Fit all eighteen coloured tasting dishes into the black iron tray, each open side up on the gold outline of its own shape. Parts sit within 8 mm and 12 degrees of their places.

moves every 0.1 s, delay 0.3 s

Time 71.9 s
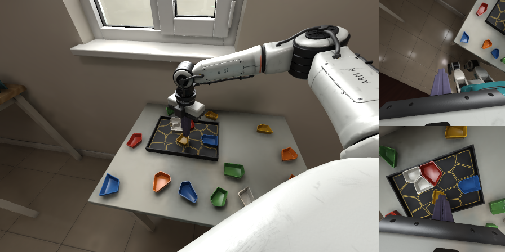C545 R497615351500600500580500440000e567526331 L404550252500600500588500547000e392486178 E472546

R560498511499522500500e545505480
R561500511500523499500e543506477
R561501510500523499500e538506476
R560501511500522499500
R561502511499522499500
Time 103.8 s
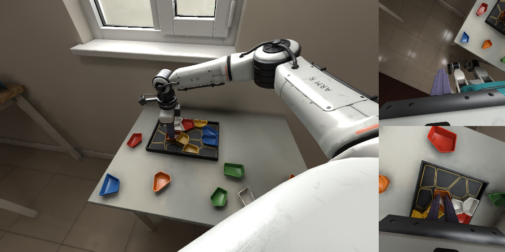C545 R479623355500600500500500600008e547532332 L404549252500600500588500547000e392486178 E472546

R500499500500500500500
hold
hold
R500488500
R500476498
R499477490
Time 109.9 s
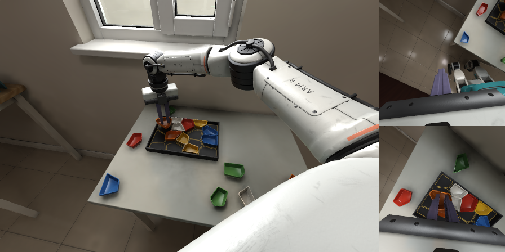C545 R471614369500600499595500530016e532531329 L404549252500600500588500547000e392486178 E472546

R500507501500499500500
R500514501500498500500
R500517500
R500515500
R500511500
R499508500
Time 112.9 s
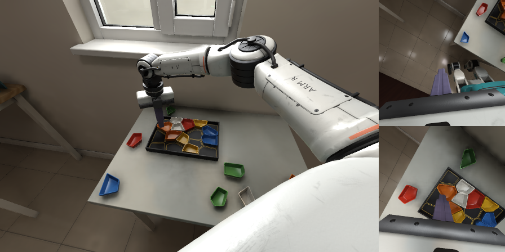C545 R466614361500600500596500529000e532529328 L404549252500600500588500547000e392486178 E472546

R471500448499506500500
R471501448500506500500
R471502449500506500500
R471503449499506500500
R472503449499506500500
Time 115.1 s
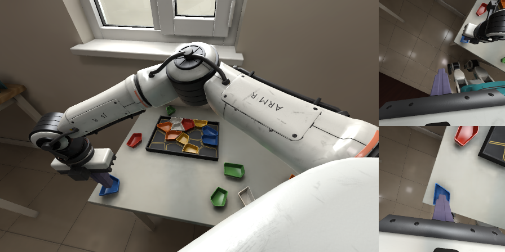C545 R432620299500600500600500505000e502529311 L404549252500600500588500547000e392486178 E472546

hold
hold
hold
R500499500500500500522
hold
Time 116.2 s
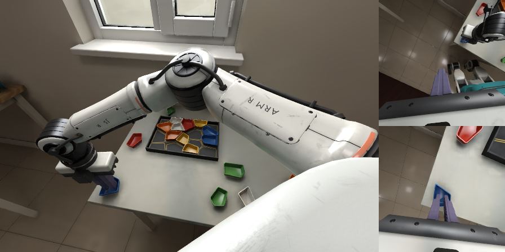C545 R432624299500600500600500506018e501531310 L404549252500600500588500547000e392486178 E472546

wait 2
R500487500
R501475501
R505477509500501500500
R510486518500502500500
R518492529500503500500
R524494538500504500500
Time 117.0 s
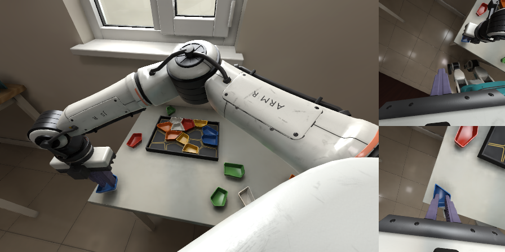C545 R432617300500600500600500506019e502527311 L404549252500600500588500547000e392486178 E472546

R527496544499505500500
R529498547499506500500
R529499549500505499500
R529499549501505499500
R530500548500505500500
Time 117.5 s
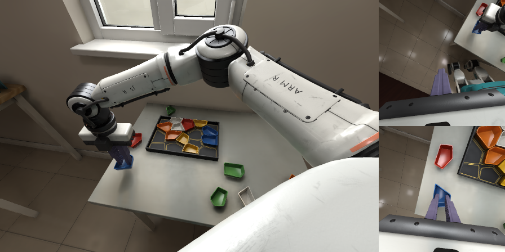C545 R444613319499600500600501498019e514524320 L404549252500600500588500547000e392486178 E472546

R529501547500505500500
R525502542501505500500
R520502533501504500500
R513502522
R508502513500501499500
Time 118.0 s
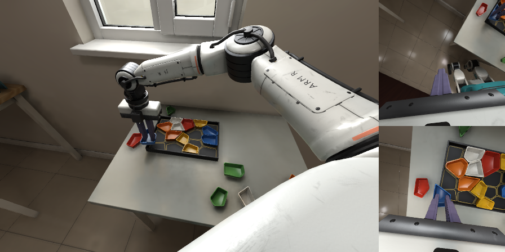C545 R460613346500600499599500488019e529525327 L404549252500600500588500547000e392486177 E472546

R503502506
hold
hold
hold
R500506500501499501500
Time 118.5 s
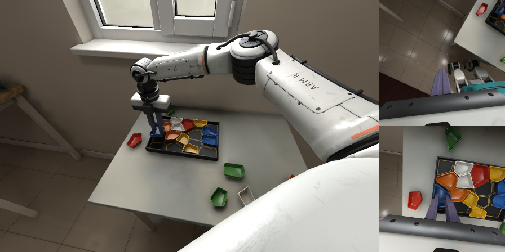C545 R465614355500600499599500485019e532527328 L404549252500600500588500547000e392486178 E472546

R500513499
R500516499500499500500
R499515500
R500512500
R500508500
hold
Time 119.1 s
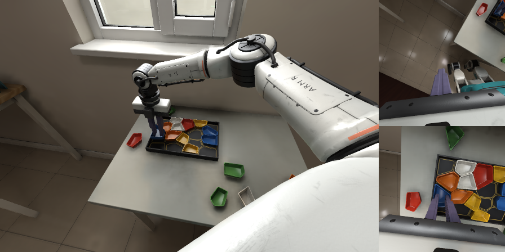C545 R465619355500600500599500486019e532530329 L404549252500600500588500547000e392486178 E472546

hold
hold
R500501500500500500490
R500501500500500500490
R500501500500500500490
R500501500500500500490
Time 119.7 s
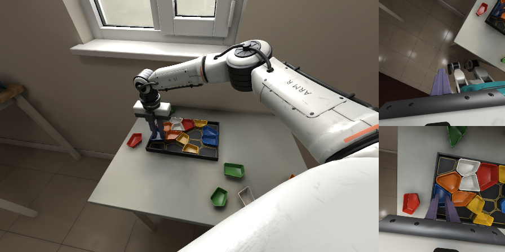C545 R465623355500600500599500487020e532532328 L404549252500600500588500547000e392486178 E472546

hold
hold
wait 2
R500486500e501490500
R502474500e505481500
R509473499
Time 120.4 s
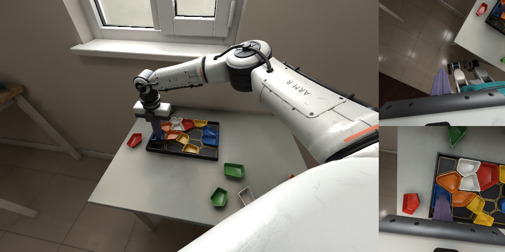C545 R465623355500600500599500487000e532532328 L404549252500600500588500547000e392486178 E472546

R518477498
R528471498
R537463497
R543458495
R547457495
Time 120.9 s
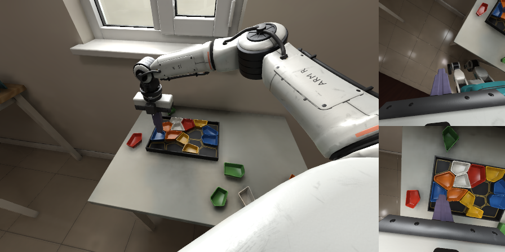C545 R469612354500600501599500486000e537524329 L404549252500600500588500547000e392486178 E472546

R548457495
R548458495
R548460495
R549463495
R549466495
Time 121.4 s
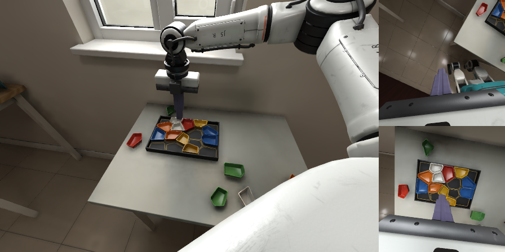C545 R493589352499600501599501486000e564511328 L404549252500600500588500547000e392486178 E472546

R547469495e538496482
R541476496
R533483497
R522490498
R512496499
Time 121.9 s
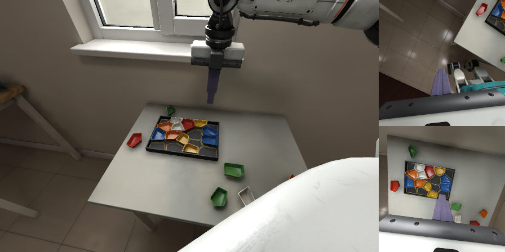C545 R519569350499600501599501487000e589507319 L404549252500600500588500547000e392486178 E472546

R506499500
hold
hold
R500500500
hold
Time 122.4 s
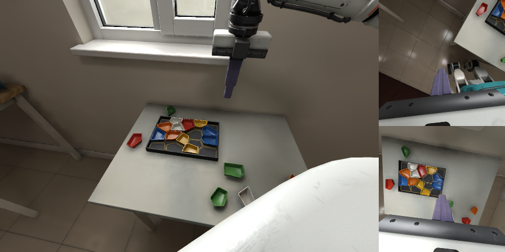C545 R530564349500600501599501487000e597509315 L404550252500600500588500547000e392486178 E472546

hold
B500500498
B500500492
B500500482
B500500473
R501500500 B500500464
R501500500 L500500501 B500500456
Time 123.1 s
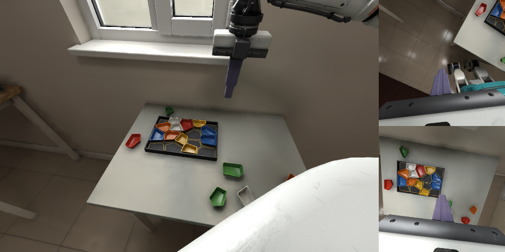C545 R530564349500600500599500487000e596509316 L404550252500600500588500547000e392486177 E472546

R501500500 B501500449
R501500500 B501500442
B501500436
L501500500 B500500431
B500500427
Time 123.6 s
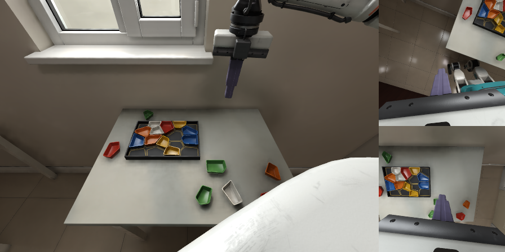C545 R530564349500600500599500487000e594509317 L404550252500600500588500547000e393486175 E472546

R501500500 B501500424
B501500422
L500500501 B501500421
B501500421
B500500423
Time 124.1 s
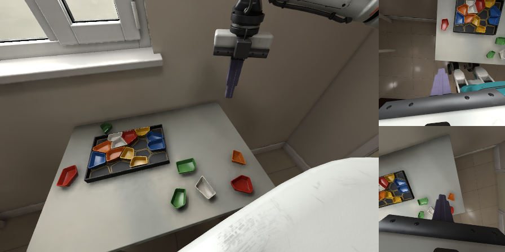C545 R531564349500600500599500487000e594509318 L404550252500600500588500547000e393486174 E472546

B500500425
L500500499 B501500429
B501500433
B501500439
B500500445
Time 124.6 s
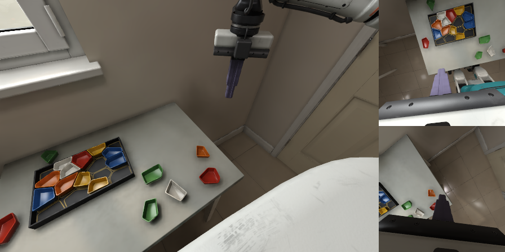C545 R531564349500600500599501487000e594509317 L404550252500600500588500547000e393485175 E472546

R499500500 B500500452
B500500460
B501500469
L499500499 B501500478
R499500500 B500500486
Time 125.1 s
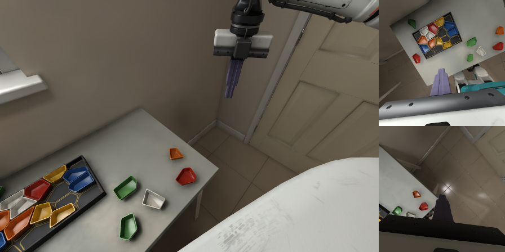C545 R530564349500600500599501487000e595509316 L404550252500600500588500547000e393485176 E472546

B498500493
L500500499 B491500487
B479500471
L502499499 B469501456
R503499498 B467501453
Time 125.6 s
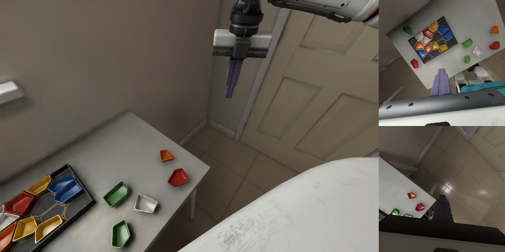C545 R530564349500600500599500487000e596509316 L404550252500600500588500547000e392486178 E472546

B473501462
B486501480
hold
R497501502
hold
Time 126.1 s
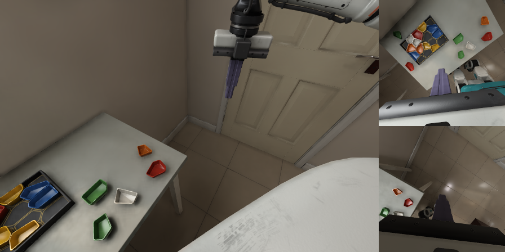C545 R530564349499600501599501487000e595509317 L404549252500600500588500547000e391486178 E472546

hold
L500500499
hold
hold
hold
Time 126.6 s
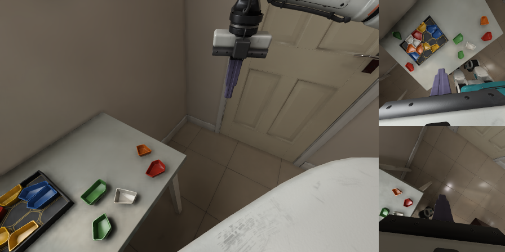C545 R530564349500600500599500487000e596509315 L404550252500600500588500547000e392486178 E472546

E503501
E519501
E548500
E581500
E611500
E633500
E644500
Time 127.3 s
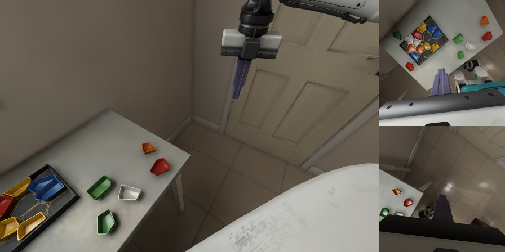C545 R539564346500600500598500479000e603509308 L406550259500600500591500541000e388486186 E477546

E643500
E630500
E607500
E576500
hold
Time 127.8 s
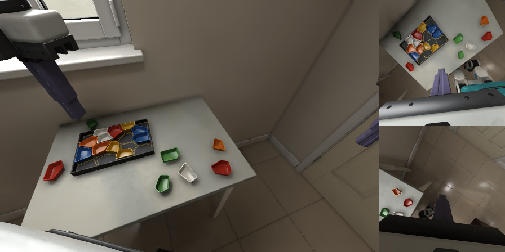C545 R604564294500600500561500421000e628509223 L446550313500600500596500472000e386486268 E517546

hold
hold
hold
hold
hold
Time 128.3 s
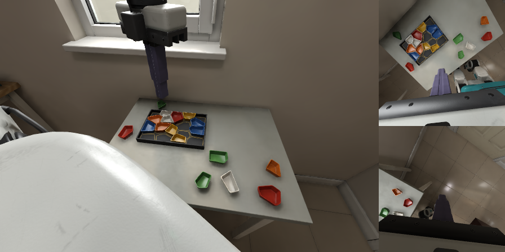C545 R621564248500600500525500403000e615509174 L483550327500600500577500437000e410486310 E540546

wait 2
L500501503500499500500
L499503507500496499500e497508505
L498505513500493498500e493516510
L496507519501490497500e491522513
L494511524501486496500e489527514
L492515529501482496500e487533514
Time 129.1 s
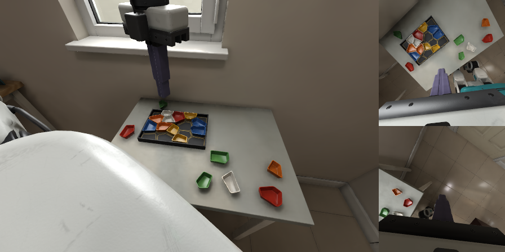C545 R621564247500600500525500403000e615509173 L483550329501600500580499439000e410487312 E540546

L488518533500478496500e487538513
L484522535500475495500e485543510
L478527536500471496500e483548507
L471532536499468497500e483549502
L465537533498466498500e482551496
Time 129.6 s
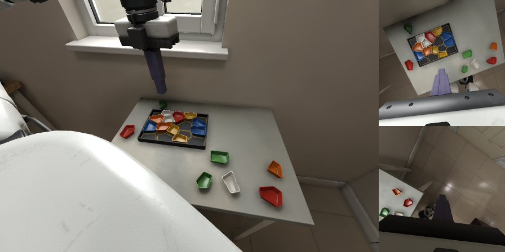C545 R621564247500600500525500403000e615509173 L478558345509600502595492469000e404504319 E540546

L460540528498465499500
L455542523497464501500
L453543516497465502500e487543483
L452542509496467503500e487536480
L452538503496470504500
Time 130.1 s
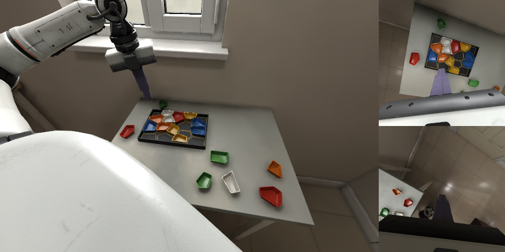C545 R621564247500600500525500403000e615509173 L460578362511599505594488532000e394532319 E540546

L457533499497474505500
L465527496498478505500
L472520495498484504500
L482513496498490502500
L492506498499495501500
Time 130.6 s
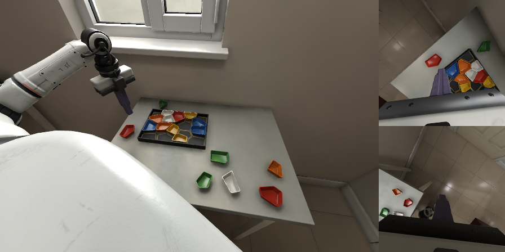C545 R621564247500600500525500403000e615508173 L434599365503600502561497579000e388551308 E540546

L498501499500499501500
hold
hold
hold
L501502501500507500500
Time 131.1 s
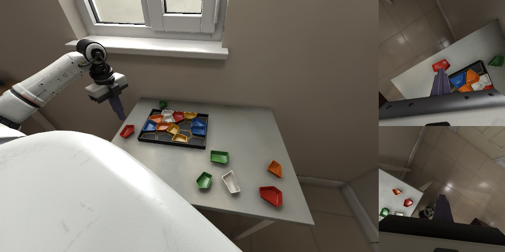C545 R621564247500600500525500403000e615508173 L427604363500600500549500587000e386556303 E540546

L501505501500515501500
L500508500500523501500
L500510500500530500500
L500511500500535499500
L500512500500538499500
L500513500500539500500e498496498
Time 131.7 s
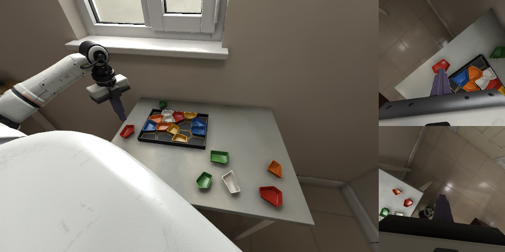C545 R621564247500600500525500403000e615508173 L428606364499600500567501575000e386556304 E540546

L500513500501538500500e498495498
L501510500501534500500e498497498
L501508500500527500500e499499499
L500506500500518500500
L500503501500510500500
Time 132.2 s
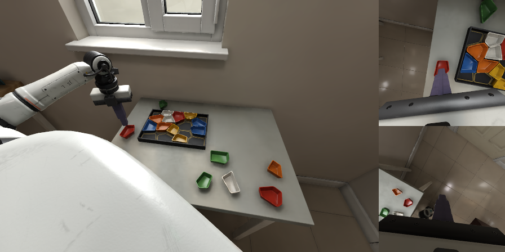C545 R621564247500600500525500403000e615509173 L428613364500600500599500513000e385555302 E540546

L500501500500504500500
L500500500500502500500
hold
hold
hold
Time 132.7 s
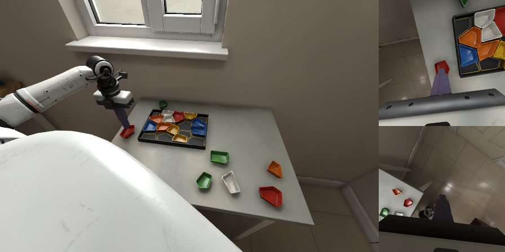C545 R621564247500600500525500403000e615509173 L428616364500600500598500482000e385555302 E540546

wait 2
L500507500
L500513500
L499516500
L500515500500501500500
L500511500
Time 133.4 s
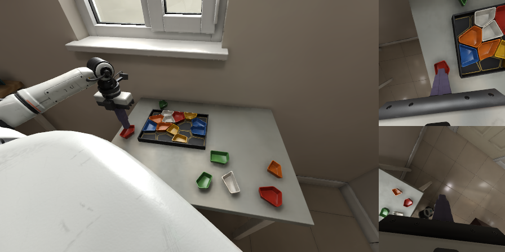C545 R621564247500600500525500403000e615509173 L428618364500600500598500481000e385555302 E540546

L500507500
hold
L500501500
hold
hold
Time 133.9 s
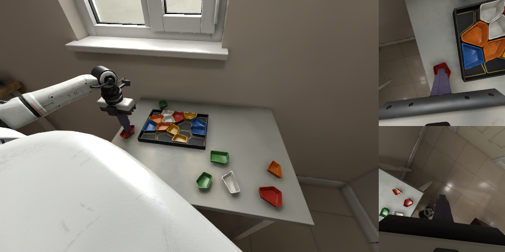C545 R621564247500600500525500403000e615509173 L428624364500600500598500480000e385555302 E540546

L500500500500500500516
hold
hold
hold
hold
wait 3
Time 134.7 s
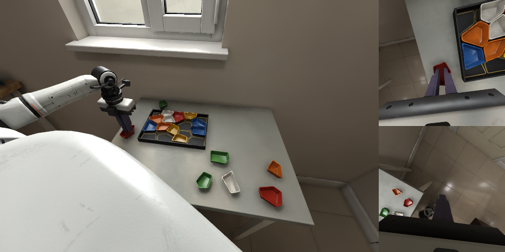C545 R621564247500600500525500403000e615509173 L428624364500600500598500480014e385555302 E540546

L500486500
L501474500500499500500
L507478498500493500500
L513487497500485500500
L522492495500476500500
L529494493500468500500
L534495492500463500500
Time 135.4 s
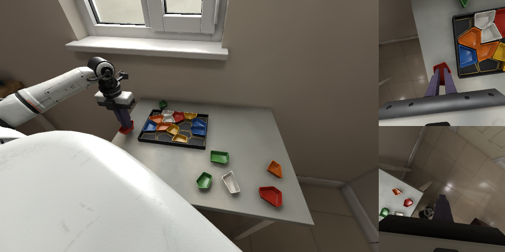C545 R621564247500600500525500403000e615509173 L430616363500600500599500488014e385555302 E540546

L536497492500460500500
L537499492500459499500
L538499491500459499500
L538500491500458499500
L537501492500459499500e524455525
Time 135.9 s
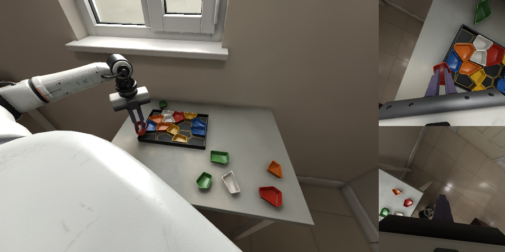C545 R621564247500600500525500403000e615509173 L447613359499600501586501551014e389548310 E540546

L532501493500465499500
L526502493499472498500
L518502496500480498500
L511503498500489499500
L505502499500495499500
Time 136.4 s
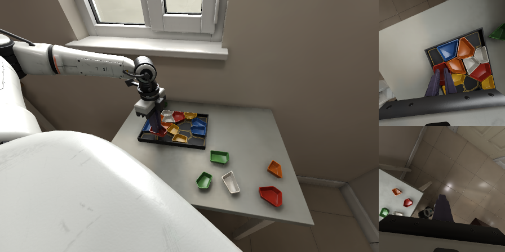C545 R621564247500600500525500403000e615509173 L466613355498600500530500595014e400525324 E540546

hold
hold
hold
hold
hold
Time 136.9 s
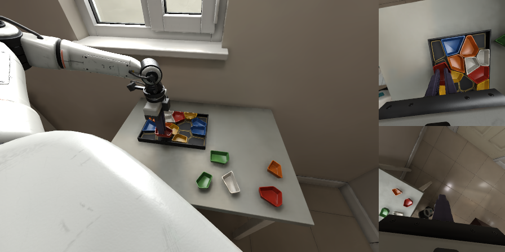C545 R621564247500600500525500403000e615509173 L470614354500600500515500599014e405521327 E540546

L500507500
L501514500500501500500
L501516501
L500515501
L500511500
L500507500
L500504500
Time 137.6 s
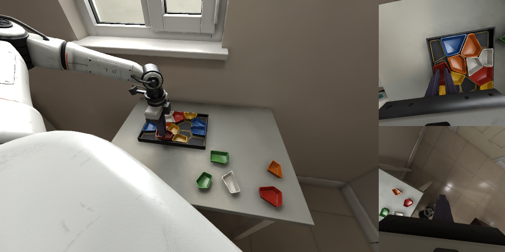C545 R621564247500600500525500403000e615509173 L470619354500600500516500599014e407521328 E540546

hold
hold
L500501499500500500493
L500501499500500500493
L500501500499500500493
hold
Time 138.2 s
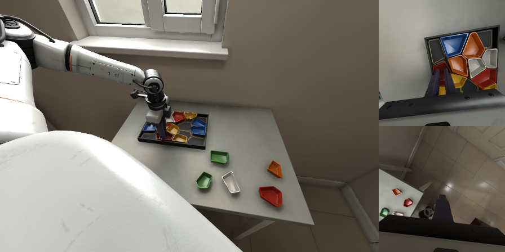C545 R621564247500600500525500403000e615509173 L470623354500600501516499599014e408521329 E540546

L500502500500500500494
L500501500500500500495
hold
hold
hold
hold
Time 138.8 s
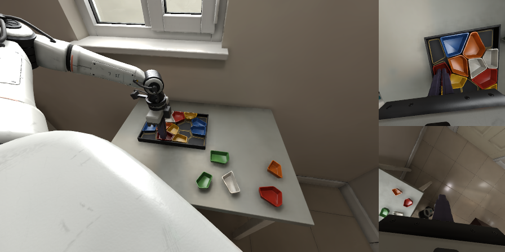C545 R621564247500600500525500403000e615509173 L470623354500600500516500599000e408521329 E540546

L500488499
L500476499
L500466500
L500462501e490501493
L500469500
L499481499
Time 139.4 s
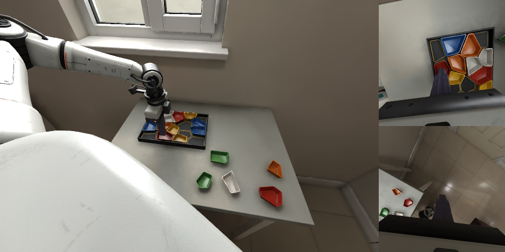C545 R621564247500600500525500403000e615509173 L470616354500600500516500599000e406521328 E540546

L500491500
hold
hold
hold
hold
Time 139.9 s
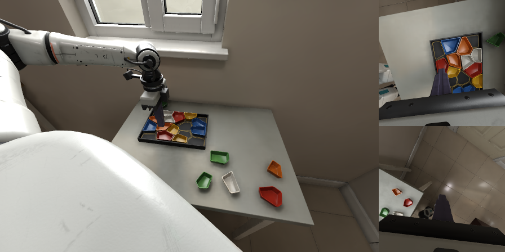C545 R621564247500600500525500403000e615509173 L470604354500600500516500599000e403521325 E540546

L498500499500501501500
L494500496500503501500
L489499493500506501500
L485500489499508501500
L484501484499511501500
L487501481498515501500
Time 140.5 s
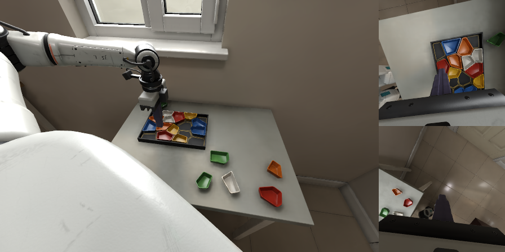C545 R621565247500600500525500403000e615509173 L468604353499600500519500598000e402522325 E540546

L491501479498517501500
Re500501500 L496502478499519500500e493531491
L502502477499520499500e497538493
L508501478499521499500e502537497
L509500482500519499500e508530500
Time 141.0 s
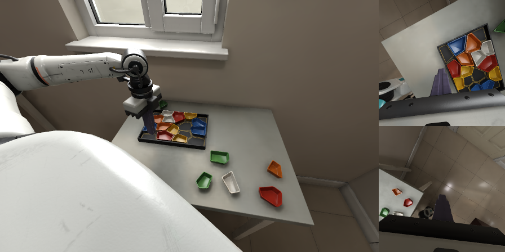C545 R621564247500600500525500403000e615509173 L462604343497600498544503590000e394535318 E540546

L509499486501516499500e508525500
L509499490501513499500e507520501
L506499494501509499500e506512501
L503499498e503506501
hold
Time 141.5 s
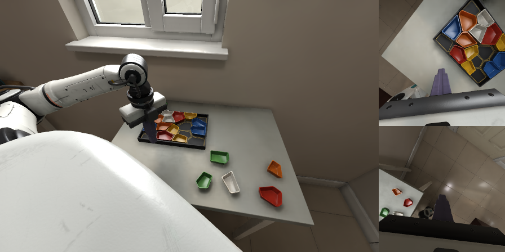C545 R621564247500600500525500403000e615509173 L466604333500600499573501569000e395554316 E540546

hold
L502500499500501500500
L510502497500506500500e505492508
L520505495500512500500e515500514
L533508490500520500500e533521519
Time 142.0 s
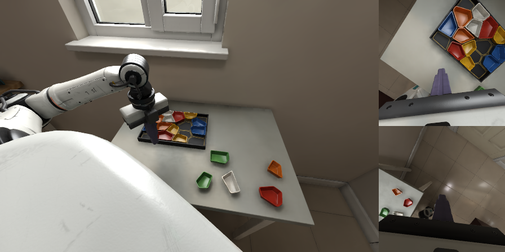C545 R621564247500600500525500403000e615509173 L468604332500600500576500565000e397557317 E540546

L545510484499527500500e546528523
L551511478500532500500e551519525
L551512472500535499500e552509523
L549513467500536499500e552502520
L546513464500535499500e551495518
